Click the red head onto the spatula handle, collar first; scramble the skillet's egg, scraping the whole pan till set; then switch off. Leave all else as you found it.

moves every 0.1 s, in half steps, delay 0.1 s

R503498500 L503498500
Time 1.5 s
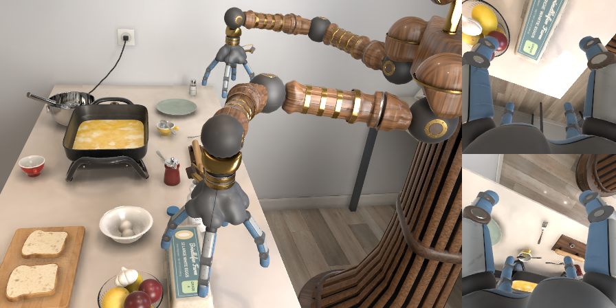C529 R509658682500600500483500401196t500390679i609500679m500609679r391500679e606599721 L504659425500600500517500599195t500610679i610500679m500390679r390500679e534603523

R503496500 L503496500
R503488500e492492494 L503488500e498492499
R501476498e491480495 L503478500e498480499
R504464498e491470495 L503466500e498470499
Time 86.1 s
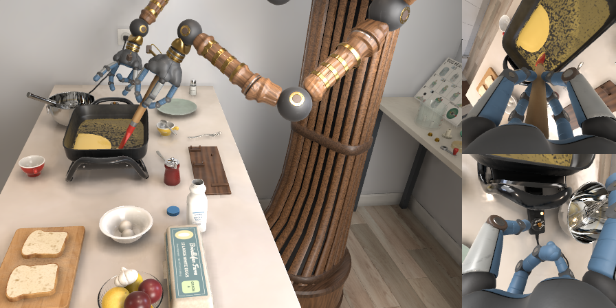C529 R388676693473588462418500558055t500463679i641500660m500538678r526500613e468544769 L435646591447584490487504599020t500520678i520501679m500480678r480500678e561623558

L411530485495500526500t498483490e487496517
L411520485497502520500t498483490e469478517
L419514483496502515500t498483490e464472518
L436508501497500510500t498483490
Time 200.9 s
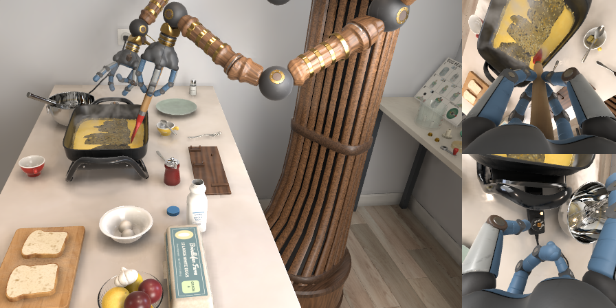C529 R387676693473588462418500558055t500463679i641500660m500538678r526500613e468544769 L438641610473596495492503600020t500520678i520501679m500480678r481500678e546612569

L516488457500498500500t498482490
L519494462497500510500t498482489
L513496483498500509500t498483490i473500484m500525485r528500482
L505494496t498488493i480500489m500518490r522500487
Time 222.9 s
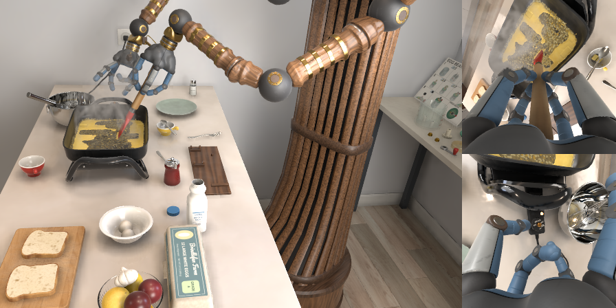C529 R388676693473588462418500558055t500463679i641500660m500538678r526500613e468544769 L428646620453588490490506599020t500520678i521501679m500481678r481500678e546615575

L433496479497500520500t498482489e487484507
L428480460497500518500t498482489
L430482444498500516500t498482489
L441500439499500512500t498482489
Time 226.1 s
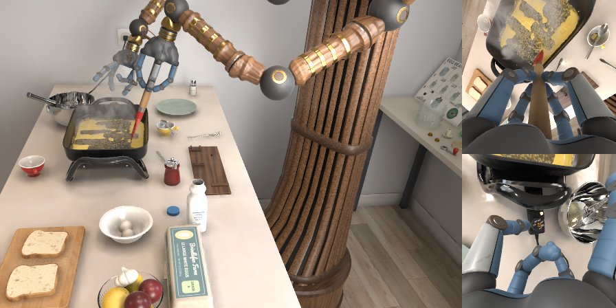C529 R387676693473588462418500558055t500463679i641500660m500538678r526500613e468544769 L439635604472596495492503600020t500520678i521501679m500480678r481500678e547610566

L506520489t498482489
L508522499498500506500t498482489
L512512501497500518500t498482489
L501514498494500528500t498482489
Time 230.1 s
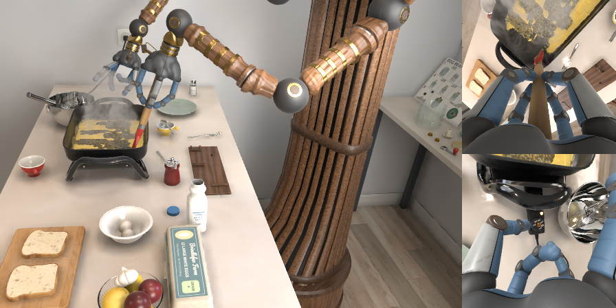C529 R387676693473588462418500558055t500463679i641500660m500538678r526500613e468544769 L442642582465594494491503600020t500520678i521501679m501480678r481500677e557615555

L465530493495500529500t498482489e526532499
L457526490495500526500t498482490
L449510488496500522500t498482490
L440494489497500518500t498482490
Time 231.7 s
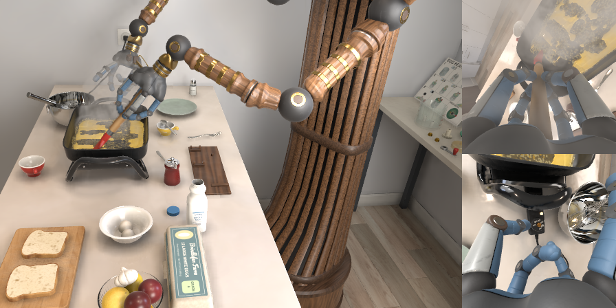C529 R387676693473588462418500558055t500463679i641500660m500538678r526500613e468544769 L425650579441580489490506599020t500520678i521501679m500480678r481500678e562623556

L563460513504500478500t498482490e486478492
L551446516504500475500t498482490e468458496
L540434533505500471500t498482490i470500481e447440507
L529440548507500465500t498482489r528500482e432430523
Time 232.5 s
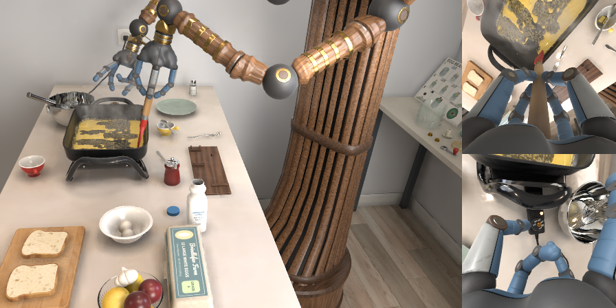C529 R387676693473588462418500558055t500463679i641500660m500538678r526500613e468544769 L441636592480598496492502600020t500520678i521501679m501480678r481500678e548607560

L511516499497500513500t498482490r529501481
L508510499495500524500t498482489m499526484
L496520499494500531500t498482490
L478530499494500534500t498482490r528500482
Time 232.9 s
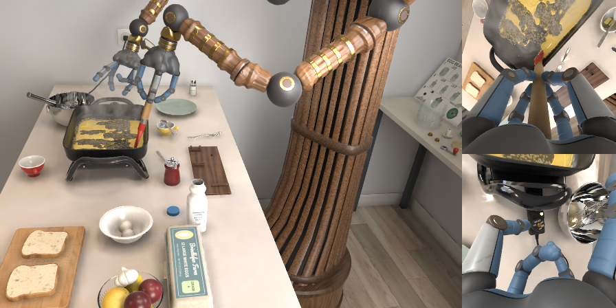C529 R388676693473588462418500558055t500463679i641500660m500538678r526500613e468543769 L441641592469595494491503600020t500520678i521501679m500480678r481500678e552613559

L461534495494500534500t498482489
L447530490494500531500t498482489e518524503
L440512487496500525500t498482490e499502504
L430496492497500520500t498482490e479484514
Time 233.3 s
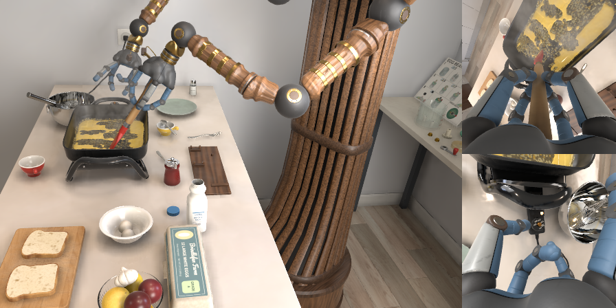C529 R388676693473588462418500558055t500463679i641500660m500538678r526500613e468544769 L430647590448585490490505599020t500520678i521501679m500480678r481500678e559622559

L418480508497500518500t498482490e458468528
L413482524496500515500t498482490e448460538
L422500533497500513500t498482489e450466545
L442514529500500510500t498482489
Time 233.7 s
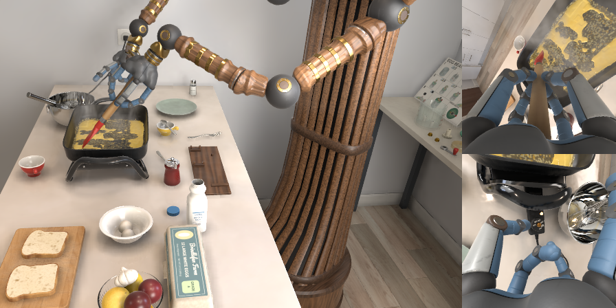C529 R387676693473588462418500558055t500463679i641500660m500538678r526500613e468544769 L411646592439578488489506599020t500520678i521501679m500480678r481500678e551616564

L473508515t498482490
Lt498482490
Lt498482489
L506496499t498482489
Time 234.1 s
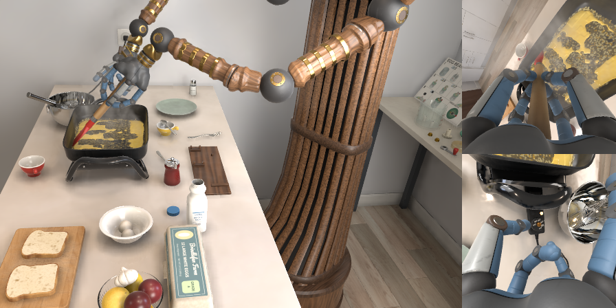C529 R387676693473588462418500558055t500463679i641500660m500538678r526500613e468543769 L405648595437577489489506599020t500520678i521501679m500480678r481500678e547614569

L504496501499500502500t498482489
Lt498482489
Lt498482489
L503498500t498482490
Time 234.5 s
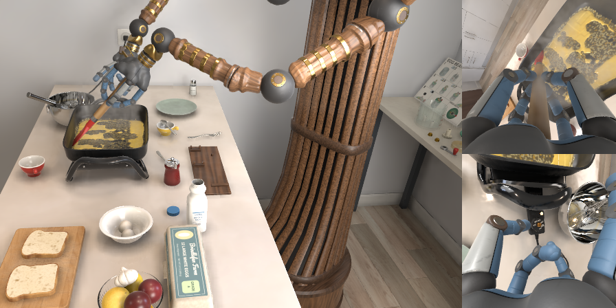C529 R387676693473588462418500558055t500463679i641500660m500538678r526500613e468544769 L405648595436576488489506599020t500520678i521500679m500480678r481500678e548614569

L503512500499502502500t498482490
L506530499t498482490
L517524501t498482489
L531504506501500498500t498482489
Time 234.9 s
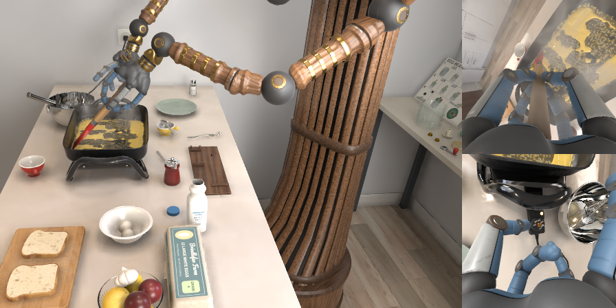C529 R387676693473588462418500558055t500463679i641500660m500538678r526500613e468544769 L406652595436576488490507599020t500520678i521501679m500480678r481500678e548615569

L553492510501500496500t498482489
L573486513502500491500t498482490e520514480
L583484516503500487500t498482489
L585478515502500484500t498482489
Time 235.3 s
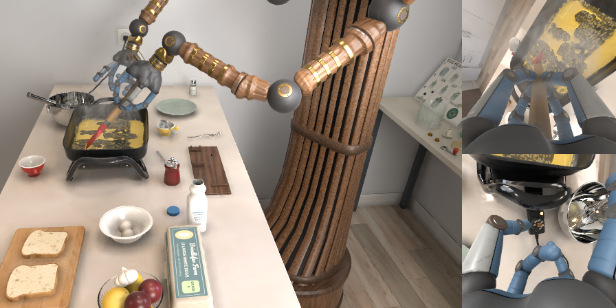C529 R387676693473588462418500558055t500463679i641500660m500538678r526500613e468544769 L418650598439579489490506599020t500520678i521500679m500480678r481500678e554621566

L577468514503500480500t498482489
L563450513505500474500t498482490
L549436525506500469500t498482490e452440506
L540430543505500464500t498482490e435422523
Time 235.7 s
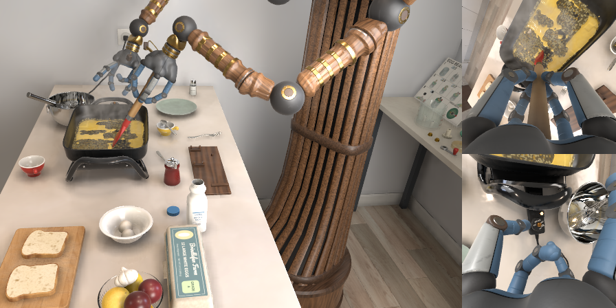C529 R388676693473588462418500558055t500463679i641500660m500538678r526500613e468544769 L434643601452588492492505600020t500520678i521500679m500480678r481500678e555621563

L522450550508500460500t498482489e426420544
L505480549508500460500t498482489m500527483
L500504533505500474500t498482489
L501520511t498482489
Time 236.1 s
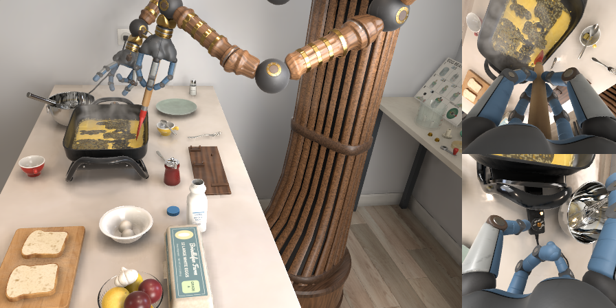C529 R387676693473588462418500558055t500463679i641500660m500538678r526500613e468544769 L437636611478597496493502600020t500520678i521501679m501480678r481500678e543606570

L510522497500498507500t498482490
L512512497495500519500t498482490
L501514498494500528500t498482490
L486524499494500534500t498482489
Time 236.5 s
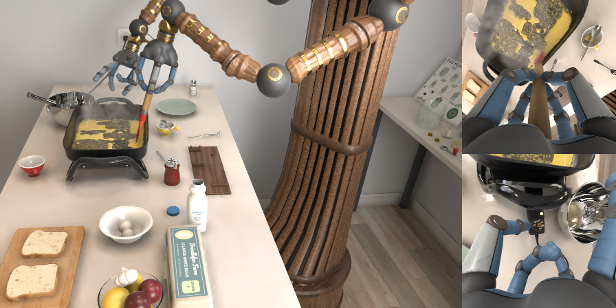C529 R388676693473588462418500558055t500463679i641500660m500538678r526500613e468543769 L438640611471595494492503600020t500520678i521501679m501480678r481500678e544610571

L470532497494500534500t498482489e530540490
L455534493494500534500t498482489e522530494
L444520487495500529500t498482490
L437504487496500522500t498482490
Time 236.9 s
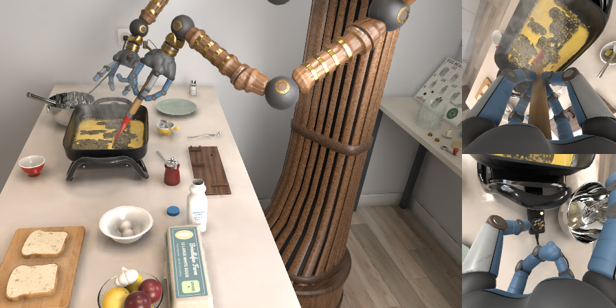C529 R388676693473588462418500558055t500463679i641500660m500538678r526500613e468544769 L429647610449585491491505599020t500520678i521501679m501480678r481500678e551619568

L424486500497500518500t498482489
L413478519498502516500t498482489
L415490528497502513500t498482489e453454547
L428512531499500512500t498482489e459462550
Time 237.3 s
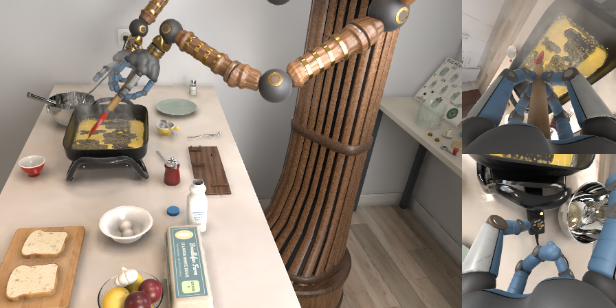C529 R387676693473588462418500558055t500463679i641500660m500538678r526500613e468544769 L410645611439579489491506599020t500520678i521501679m501480678r481500678e546615573

L457528523498500509500t498482489e478484539
L488536509t498482489
L514522501500500503500t498482489
L532504502501500498500t498482489
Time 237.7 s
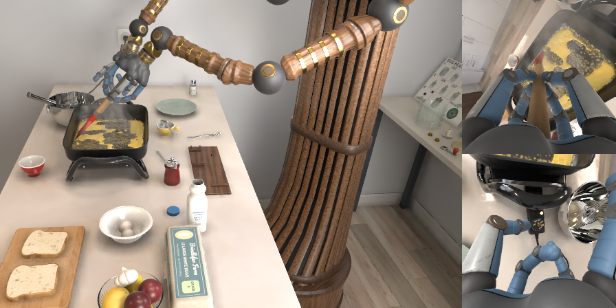C529 R387676693473588462418500558055t500463679i641500660m500538678r526500613e468543769 L402652615436576488490507599020t500520678i521501679m501480678r481500678e542611580

L552492507501500496500t498482489
L570486514503500492500t498482489
L582484518504500488500t498482489e516516482
L585480517502500484500t498482489e509506485
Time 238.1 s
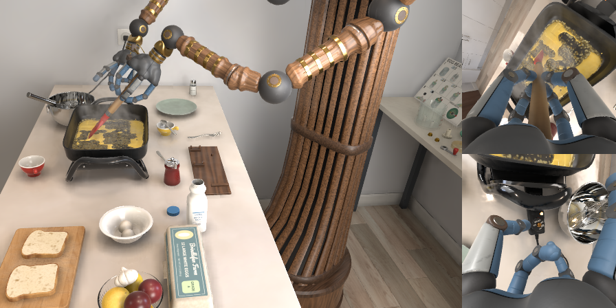C529 R387676693473588462418500558055t500463679i641500660m500538678r526500613e468543769 L414651617439579490491506599020t500520678i521501679m501480678r481500678e547618577

L576466516503500480500t498482489e495490494
L565450514505500474500t498482489e478470503
L551436526504500468500t498482490e457444520
L540432543505500464500t498482490e440426539
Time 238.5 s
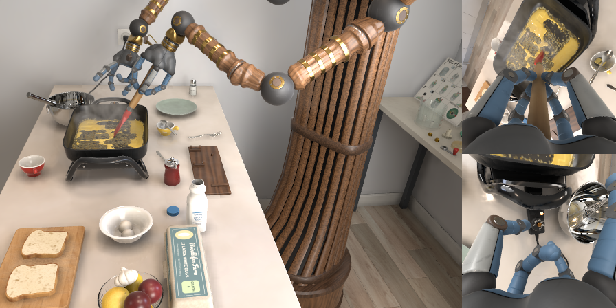C529 R388676693473588462418500558055t500463679i641500660m500538678r526500613e468544769 L430643620452588492491504600020t500520678i521501679m501480678r481500678e548618573

L522450550508500460500t498482489
L505476549508500460500t498482489
L500492533505500474500t498482489
Lt498482489m499527483
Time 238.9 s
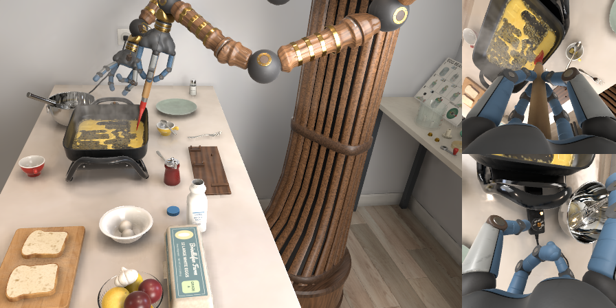C529 R387676693473588462418500558055t500463679i641500660m500538678r526500613e468544769 L434635631478598496493502600020t500520678i521501679m501480678r481500678e537603583

Lt498482489
Lt498482489
Lt498482489
Lt498482489
